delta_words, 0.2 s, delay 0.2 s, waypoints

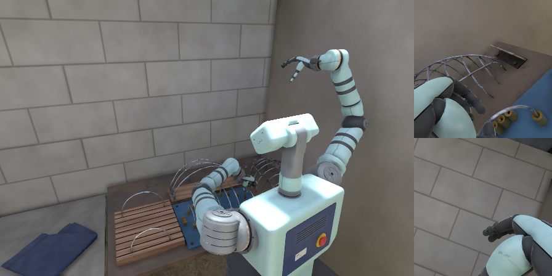R 364 140 1058, -62 70 35, -17 -55 82, 81, tips 13 -10 103, 18 89 104, 3 90 105. L 237 765 1019, 13 99 -7, -93 10 -34, 8, tips 14 -24 91, 15 -53 92, 5 -37 56. Base. Camera 827, 0 40 92, 100 0 0

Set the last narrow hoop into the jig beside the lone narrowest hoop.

R right 0 tipaway 0 L left 19 up 62 near 10 ccw 8 close 1t500499500i500500500m500501506 B500499500
